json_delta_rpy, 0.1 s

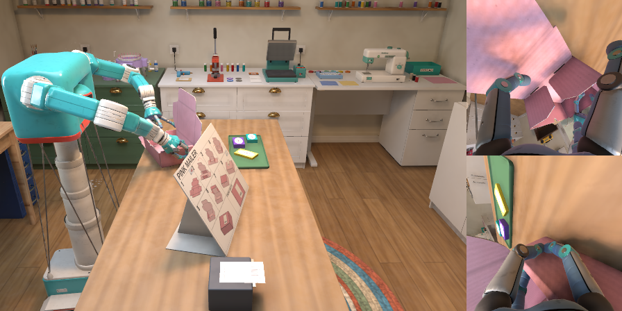R 522 -125 45, 67 29 -68, -72 47 -51, 14, tips 0 -7 123, 7 0 123, 0 20 123, -20 0 123. L 380 115 55, 23 -54 -81, 92 39 1, 126, tips 0 98 105, 36 0 123, 0 -98 107, -85 0 117. Base. Camera 565 -1668 773, 10 90 -43, 99 -10 1

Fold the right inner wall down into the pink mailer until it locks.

{"right": {"position": {"x": 0.0, "y": -0.1, "z": -0.6}, "grip": 0.00}, "left": {"position": {"x": 4.3, "y": -10.3, "z": -3.6}, "rotation": {"roll": -1.1, "pitch": -0.5, "yaw": 0.2}}}
